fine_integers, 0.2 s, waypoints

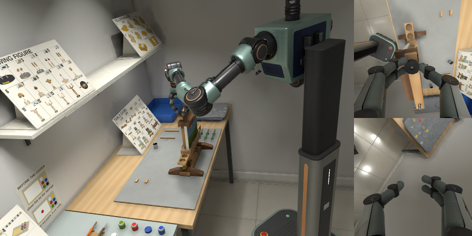R 553 -289 361, 43 -13 -89, 88 -14 45, 36, tips 0 -27 146, 12 26 146, -12 26 146. L 409 433 366, 0 0 -100, 90 44 0, 23, tips 0 20 145, 12 -19 146, -12 -21 146. Base. Camera -786 1166 992, 78 -46 -42, -56 -81 -15
55282,-28884,36088,20828,17588,3480,3622,0,-2746,14576,1151,2587,14637,-1151,2586,14617,40906,43323,36593,-16577,-26683,-59,2292,0,2013,14522,1151,-1913,14633,-1152,-2065,14611,0,0,0

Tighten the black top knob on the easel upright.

55275,-28907,36085,20822,17586,3472,3659,0,-2742,14582,1151,2617,14613,-1152,2636,14611,40889,43289,36569,-22389,-22041,-19,789,0,1401,14313,1152,-1496,14523,-1152,-1564,14471,0,6,2
